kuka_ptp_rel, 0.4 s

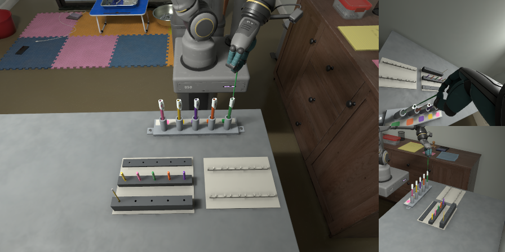R joints -105 -34 -52 122 -70 93 104, 383 80 239, 9 -9 -99, 77 -63 13, 0, tips 14 32 90, 16 44 92, 6 36 59. Torso joints 527. Base. Camera 839 -30 602, -62 -1 -79, 0 100 -2

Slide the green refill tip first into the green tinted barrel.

PTP_REL {A1 -0.45, A2 -0.08, A3 -1.38, A4 2.17, A5 -0.68, A6 -1.47, A7 1.94}
